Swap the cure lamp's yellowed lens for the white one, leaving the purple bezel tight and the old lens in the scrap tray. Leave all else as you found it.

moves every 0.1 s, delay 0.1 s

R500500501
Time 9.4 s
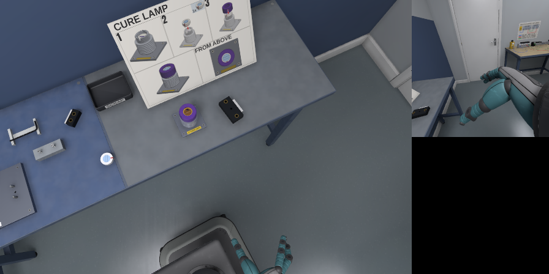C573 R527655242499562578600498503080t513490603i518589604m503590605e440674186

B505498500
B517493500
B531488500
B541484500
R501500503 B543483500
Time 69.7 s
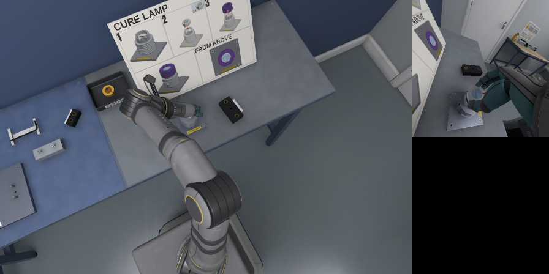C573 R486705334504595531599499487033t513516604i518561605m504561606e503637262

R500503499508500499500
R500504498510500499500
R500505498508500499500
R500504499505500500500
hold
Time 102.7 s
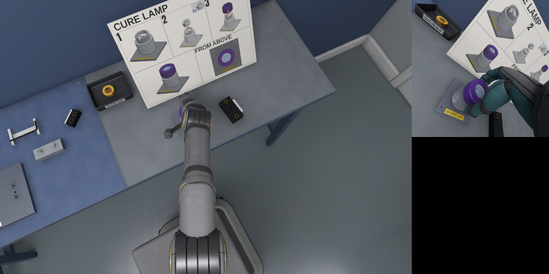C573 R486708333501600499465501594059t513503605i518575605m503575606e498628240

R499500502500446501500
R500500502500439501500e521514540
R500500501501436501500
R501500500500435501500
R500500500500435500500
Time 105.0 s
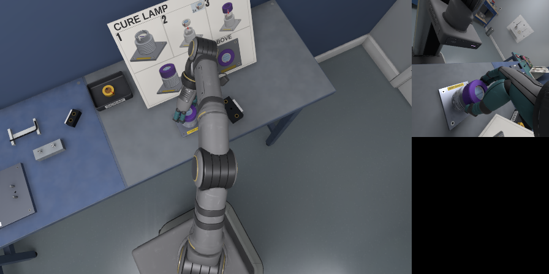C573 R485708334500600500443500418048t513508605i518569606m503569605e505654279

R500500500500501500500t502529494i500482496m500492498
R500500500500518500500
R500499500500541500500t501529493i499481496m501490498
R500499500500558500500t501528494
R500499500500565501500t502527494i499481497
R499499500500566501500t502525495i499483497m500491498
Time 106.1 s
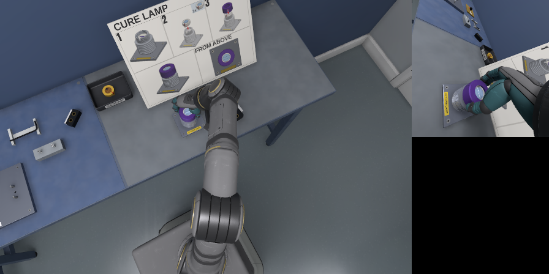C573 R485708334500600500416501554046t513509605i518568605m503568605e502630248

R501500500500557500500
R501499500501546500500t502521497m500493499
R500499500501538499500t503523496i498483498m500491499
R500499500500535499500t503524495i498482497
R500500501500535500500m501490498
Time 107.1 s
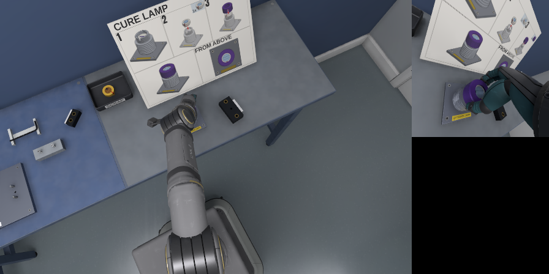C573 R485708333499600499537501593046t513511605i518570605m503569605e495628240

R501499501500565498500t501520497
R501499501500566498500t501519497m501492499
R501499501500566499500
R501499500500564499500t501521496
R500499500500559499500
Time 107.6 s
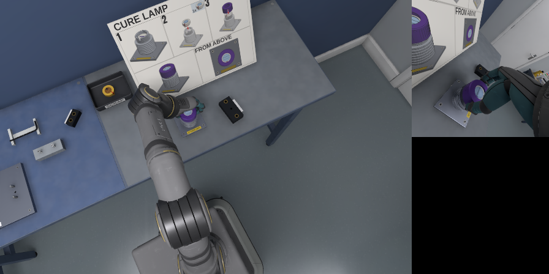C573 R485708334499600500596501529046t514509605i518569605m503568605e490634255

R500499500500552499500t501523496
R500499499500545500500
R500499499499538500500t506523496m500492498e500522525
R499499498499532500500
R499499498499525500500t509522496m499491498
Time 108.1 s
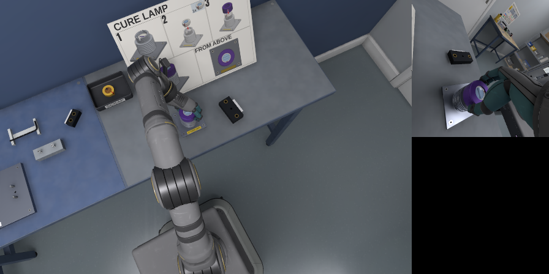C573 R486708334500600501588500452046t509510604i519568605m504569606e485645271

R499499498500515500500
hold
Rt510520497m500493499
Rt511519497i498486498m500494499
Ri498487498
Rt507511499i498492499m500496499
R500500500500500500500t501502500i500499500m500499500
R500500500500499500500t499499500i500501500m500501500
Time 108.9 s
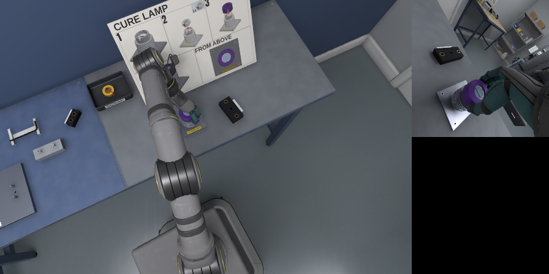C573 R485708334500600500575500434046t509510604i518569605m503568605e486649275

R500500500500497500500t500499500i500501500m500502500
R500500500500496500500t500498500i500502500m500502500
R500499500500496500500t500498500i500502500m500503500
R500495500t501493500i500507500m500507500
R500484500t502489500i500512500m500512500
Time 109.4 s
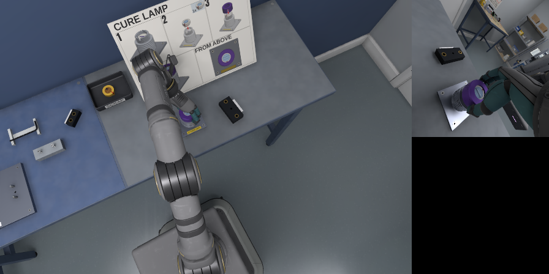C573 R485708333500600500578500438051t509507604i519571605m503571605e486648274

R501472498500497500500t503485500i499515500m500516500
R501459493500491500500t503487499i499512499m500513500
R502455486500483500500
R502458478500475500500
R503465473500470500500
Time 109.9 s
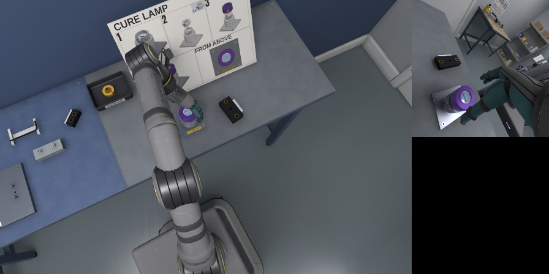C573 R486695331500600500584500446080t512490603i518588604m503588606e486643269

R503471472499469500500
R503476476499473500500
R502481482499479500500
R502487488500486500500
R501493494500492500500
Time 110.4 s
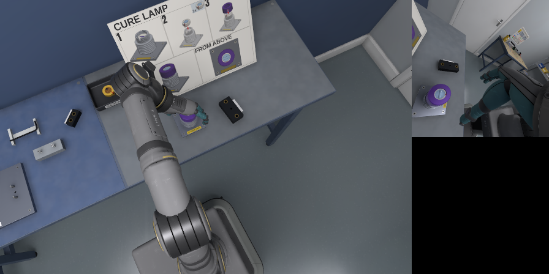C573 R487682320500600500599500486080t512489603i518589604m503589605e490631249

hold
hold
hold
hold
hold
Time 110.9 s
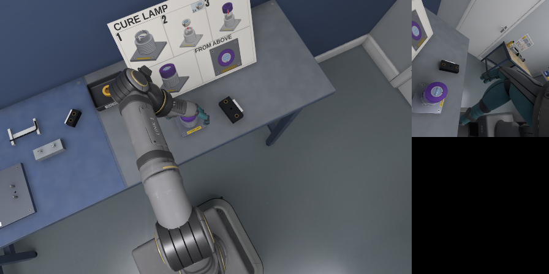C573 R487680318500600500600500494080t512489603i518589604m503589605e491630245

hold
hold
hold
hold
hold
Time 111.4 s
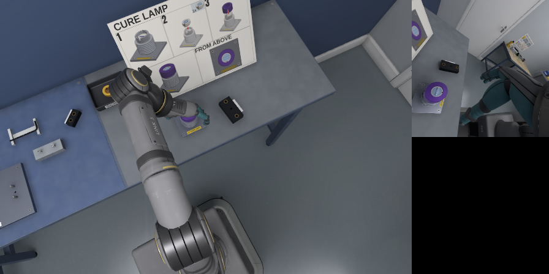C573 R487680319500600500600500493080t512489603i518589604m503589605e491630245

done
